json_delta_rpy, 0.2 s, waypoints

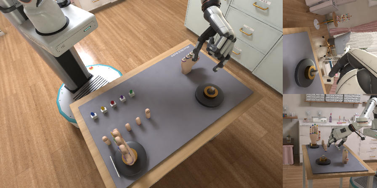R 790 231 882, -2 -64 -77, 100 -8 4, 47, tips 22 19 176, 22 114 178, 9 62 105, -14 57 94, -31 56 84. Base. Camera 884 -257 1373, -38 37 -85, 79 61 -8

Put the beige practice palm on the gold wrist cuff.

{"arm": {"position": {"x": -48.1, "y": 22.1, "z": 7.5}, "rotation": {"roll": 1.4, "pitch": 1.3, "yaw": -8.3}, "grip": 0.35, "thumb": {"thumb_x": -0.1, "thumb_y": -0.7, "thumb_z": 0.0}, "index": {"index_x": 0.0, "index_y": -0.2, "index_z": 0.0}, "middle": {"middle_x": 0.0, "middle_y": 0.0, "middle_z": -0.5}, "ring": {"ring_x": -0.1, "ring_y": 0.5, "ring_z": -0.8}, "little": {"little_x": 0.1, "little_y": -0.4, "little_z": 0.7}}}
